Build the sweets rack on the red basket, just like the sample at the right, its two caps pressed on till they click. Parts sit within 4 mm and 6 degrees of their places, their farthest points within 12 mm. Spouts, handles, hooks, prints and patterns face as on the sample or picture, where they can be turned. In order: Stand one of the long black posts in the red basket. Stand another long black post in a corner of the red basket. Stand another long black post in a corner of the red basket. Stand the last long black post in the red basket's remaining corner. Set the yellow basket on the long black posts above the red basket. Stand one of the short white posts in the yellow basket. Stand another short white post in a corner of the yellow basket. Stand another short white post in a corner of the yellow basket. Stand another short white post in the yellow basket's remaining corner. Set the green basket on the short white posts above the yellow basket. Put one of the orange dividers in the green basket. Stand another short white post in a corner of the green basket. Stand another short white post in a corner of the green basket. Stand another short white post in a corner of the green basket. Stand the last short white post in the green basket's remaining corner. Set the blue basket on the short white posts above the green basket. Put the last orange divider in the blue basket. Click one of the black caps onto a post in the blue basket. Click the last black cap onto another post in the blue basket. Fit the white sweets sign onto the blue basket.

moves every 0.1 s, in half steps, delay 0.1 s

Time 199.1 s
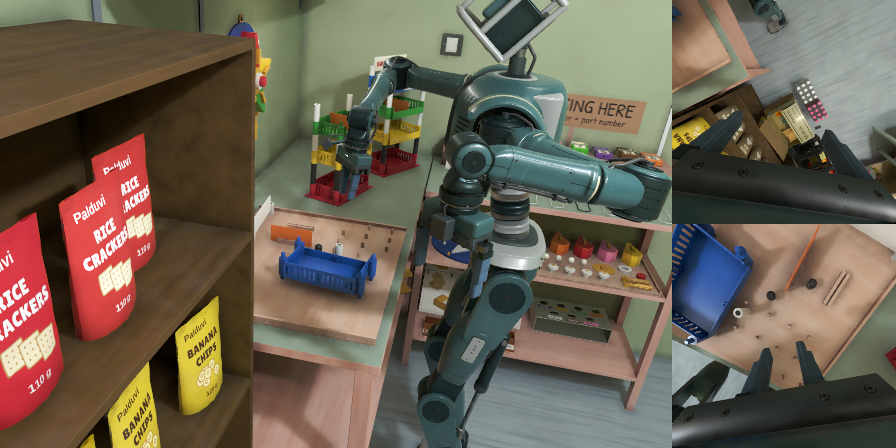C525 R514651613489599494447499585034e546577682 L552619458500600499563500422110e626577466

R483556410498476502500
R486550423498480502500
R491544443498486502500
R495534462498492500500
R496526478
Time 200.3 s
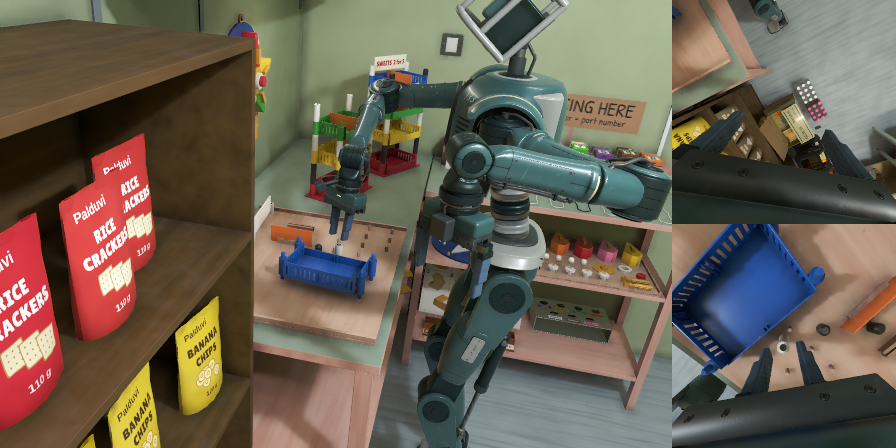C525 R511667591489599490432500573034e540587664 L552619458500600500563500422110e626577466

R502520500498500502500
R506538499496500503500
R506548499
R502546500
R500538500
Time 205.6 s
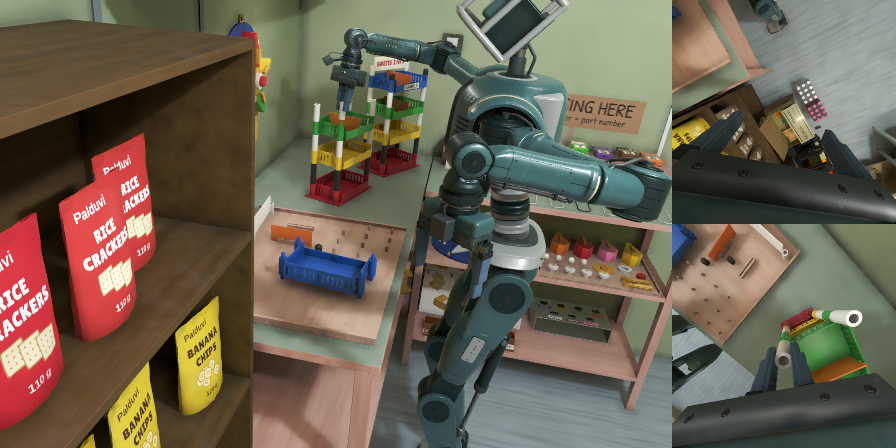C525 R510608698487599489432499573018e590566718 L552619458500600500563500422110e626577466

R500510500
R500512500
R500512500
R500510500
R500510500
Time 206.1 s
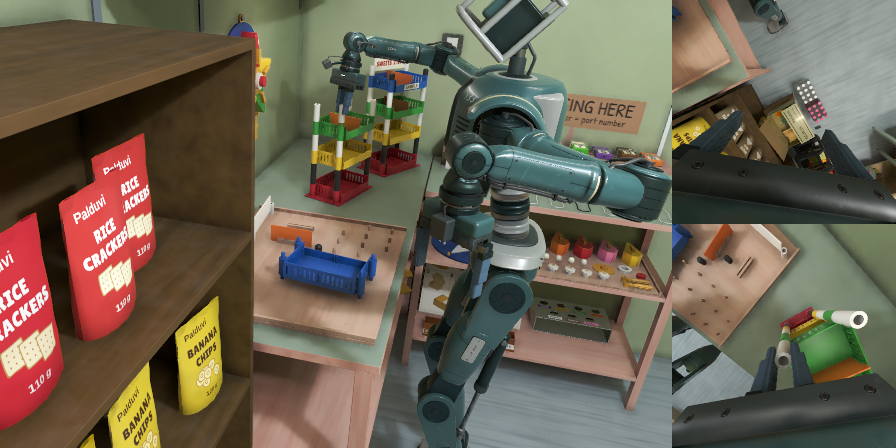C525 R510610698487599490433499574018e590567718 L552619458500600500563500422110e626577466

R500512500
R500514500e500498500
R500514500e500498500
R500516500e504500501
R500518500
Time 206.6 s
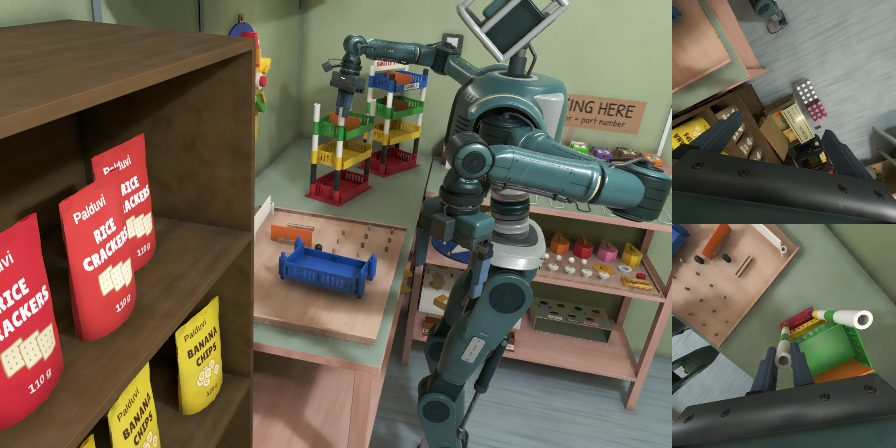C525 R510612698487599490433499574018e590566718 L552619458500600500563500422110e626577466

R500516500
R500516500
R502520500
R502524502
hold
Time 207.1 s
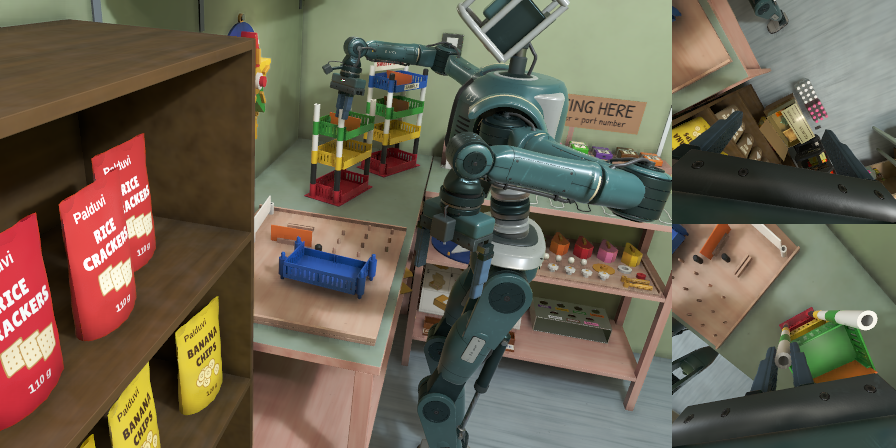C525 R510614698486599490433498574018e591567719 L553619458500600500563500422110e626577466

hold
R500514502
R498506502
R498502502
R500500500500500498516
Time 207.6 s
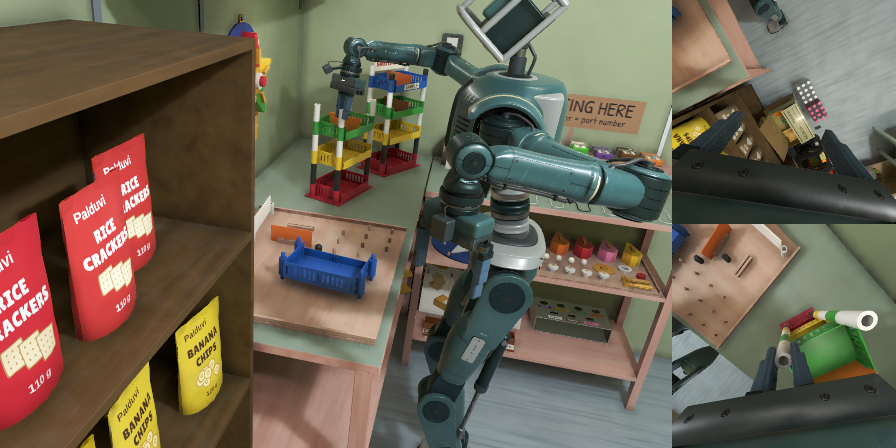C525 R510614698487599489433499574018e591567719 L552619458500600500563500422110e626577466

R500500500
hold
hold
R500496500
R500478500
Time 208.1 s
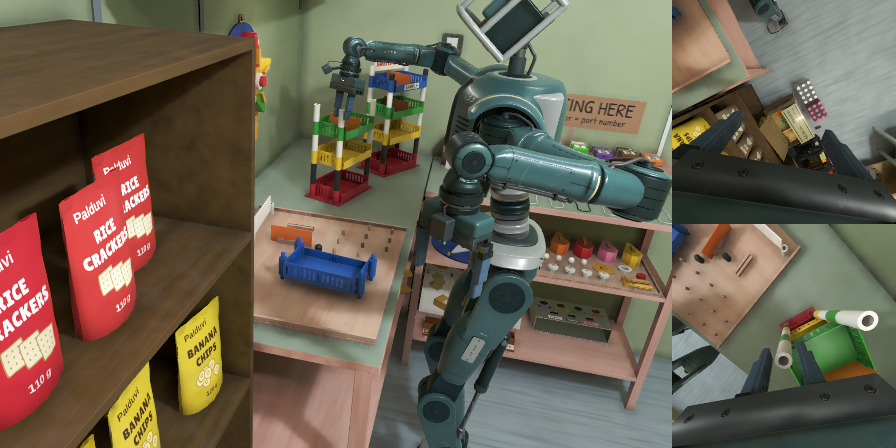C525 R510614698488599489432500574034e590567718 L552619458500600500563500422110e626577466

R499458496
R503442473
R506440444498496500500
R509458415498492502500
R512484398498492502500
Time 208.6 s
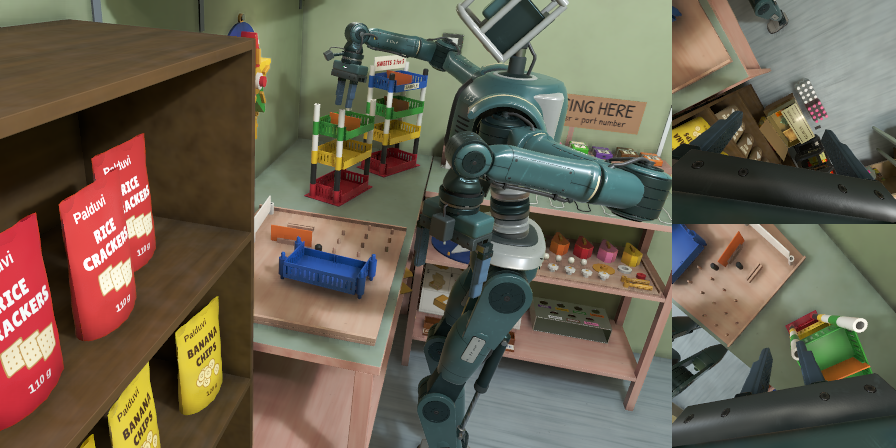C525 R511601687487598488431500572034e588563717 L552619458500600500563500422110e626577466

R512498392498492502500e477488488
R512504390498490500481e470484483
R512514392498490500500e466488482
R512524392496490503500e464492480
R513532396496490503500
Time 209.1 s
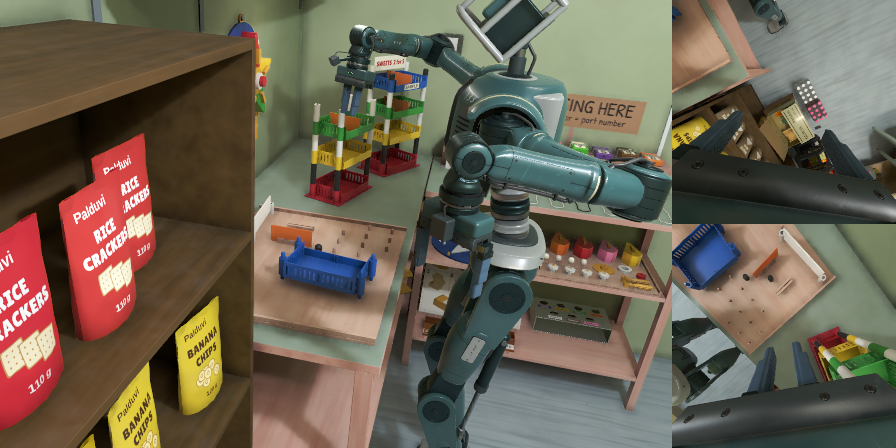C525 R514602662487598486425499567019e582560714 L552619458500600500563500422110e626577466

R514540398496490501500
R512546398496490501500
R510552400496488501500
R511556404496488501500
R509558407496488503500e448510461
